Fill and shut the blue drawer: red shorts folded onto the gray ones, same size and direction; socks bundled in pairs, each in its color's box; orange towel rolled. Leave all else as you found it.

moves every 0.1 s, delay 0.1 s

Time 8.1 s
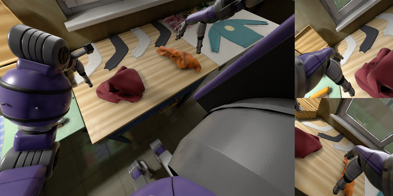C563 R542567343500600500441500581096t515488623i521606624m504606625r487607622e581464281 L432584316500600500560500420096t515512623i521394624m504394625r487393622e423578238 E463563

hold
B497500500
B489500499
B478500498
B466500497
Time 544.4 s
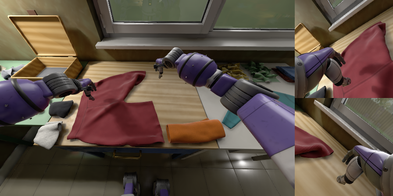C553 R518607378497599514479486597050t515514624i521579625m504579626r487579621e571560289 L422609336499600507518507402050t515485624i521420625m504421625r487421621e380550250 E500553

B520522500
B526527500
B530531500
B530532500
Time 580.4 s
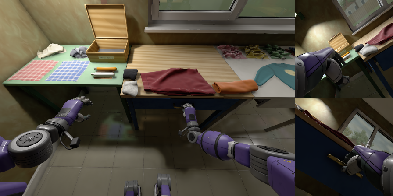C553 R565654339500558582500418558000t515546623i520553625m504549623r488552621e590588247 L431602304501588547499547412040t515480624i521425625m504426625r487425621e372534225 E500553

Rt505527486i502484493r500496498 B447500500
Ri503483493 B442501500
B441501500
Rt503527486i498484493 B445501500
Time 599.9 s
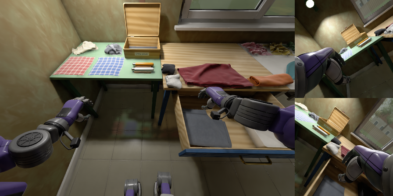C553 R567601314500597526501474597038t515520624i521574625m504573625r488574621e623541231 L431602305501588547499547412040t515480624i521425625m504426625r487425621e372535227 E500553

B530502500
B541503500
B545503500
B538503500
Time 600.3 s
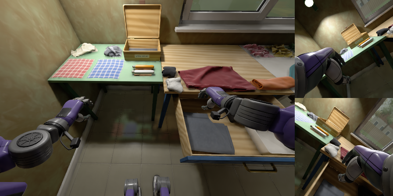C553 R567600314500596526501474596038t515520624i521574625m504573625r488574621e623541232 L431602305501588547499547412040t515480624i521425625m504426625r487425621e372535227 E500553

B522501500
B508501498
B505505489
B511510477
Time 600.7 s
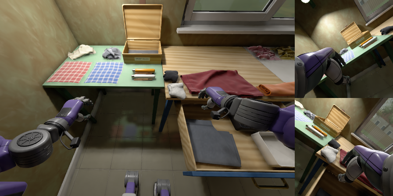C553 R567601314500597526501474597038t515520624i521574625m504573625r488574621e623541231 L431602304501588547499547412040t515480624i521425625m504426625r487425621e372535226 E500553

B520515465
B529520455
B536524446
B540526438
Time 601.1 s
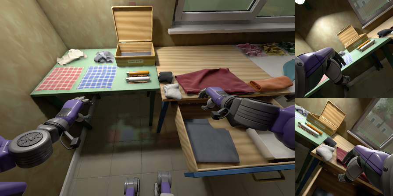C553 R567600314500596526501474596038t515520624i521574625m504573625r488574621e623541231 L430602305501588547499547412040t515480624i521425625m504426625r487425621e372535227 E500553

B544529432
B546530428
B549532423
B550532422
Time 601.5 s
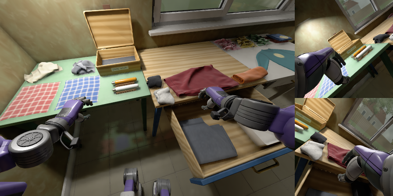C553 R567600314500596526501474596038t515520624i521574625m504573625r488574621e623541231 L431602305501588547499547412040t515480624i521425625m504426625r487425621e372535227 E500553

B549531424
B546530427
B544528431
B539525439
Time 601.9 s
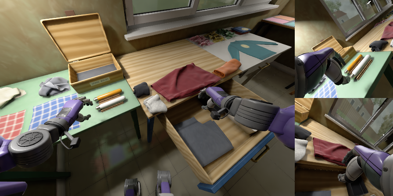C553 R567601314500596526501474596038t515520624i521574625m504573625r488574621e623541231 L431602305501588547499547412040t515480624i521425625m504426625r487425621e372535227 E500553

B533522447
B526519457
B519514468
B513509479
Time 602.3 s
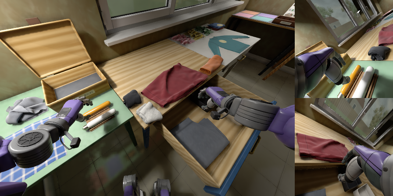C553 R567601314500597526501474597038t515520624i521574625m504573625r488574621e624541231 L431602304501588547499547412040t515480624i521425625m504426625r487425621e373535226 E500553

B506504491
hold
hold
hold
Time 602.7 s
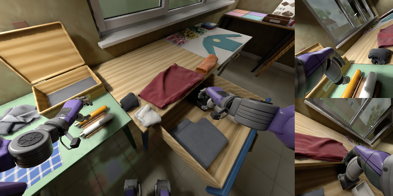C553 R567601314500597526501474597038t515520624i521574625m504573625r488574621e623541231 L431602304501588547499547412040t515480624i521425625m504426625r487425621e372535227 E500553

hold
hold
hold
hold
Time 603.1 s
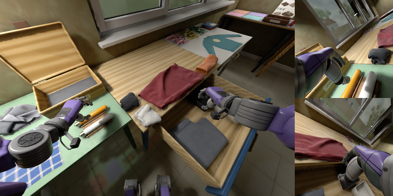C553 R567601314500597526501474597038t515520624i521574625m504573625r488574621e623541231 L431602305501588547499547412040t515480624i521425625m504426625r487425621e372535227 E500553

R490499501500502501500t500494500i500506500m500506500r500506500 L510495508498504499500t500505500i500495500m500495500r500495500
R479498502499504502500 L521491517496508499500
R471498504499506504500 L529490525495512499500
R466498504499507504500 L535489530494514498500
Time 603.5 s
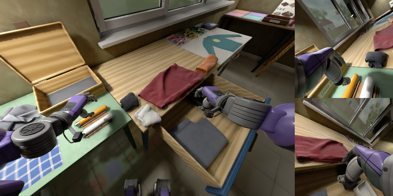C553 R561600315499597525506475597048t514516624i521579625m504579625r488579621e622546234 L437600309505590543492543410048t515484624i521421625m504421625r487421621e373538228 E500553

R464498505498508504500 L539490531493516497500
R466499507498508505500 L539492531493516497500
R467500508499508505500e473530530 L540494531493516497500
R470500509499507504500 L539497530493516497500
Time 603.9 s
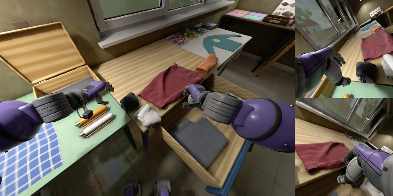C553 R546599317495597524519478596050t514515624i521579625m504579625r488579621e613562247 L454596322517594531473534410050t515485624i521421625m504421625r487420621e377553238 E500553

R470501510499508504500 L540501530494516498500
R471504510500508505500 L540504530494515499500e527512545
R472507511500508505500 L540509530493514499500e530508546
R474510512500508505500 L540513529493514500500
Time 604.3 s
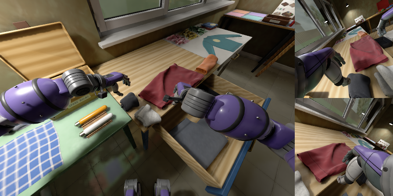C553 R533601322491597524532480593050t514515624i521579625m504579625r488579621e600573258 L472597335525596516453526416050t515485624i521421625m504421625r487420621e388561257 E500553

R475513512501508505500 L539518529494514500500
R477514512501508504500 L537520527495513499500
R482512510500507503500 L530519521495510499500
R488509507500505503500 L521515515496507500500
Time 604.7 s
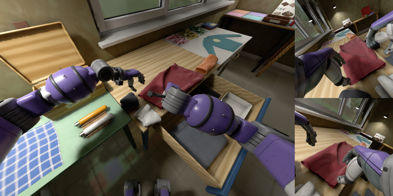C553 R522606327488596525544483588050t515515624i521579625m504579625r488579621e587581264 L489604346527596501437519425050t515485624i521421625m504421625r487420621e404564275 E500553

R494505504 L511509508498504500500
R498501501
hold
hold
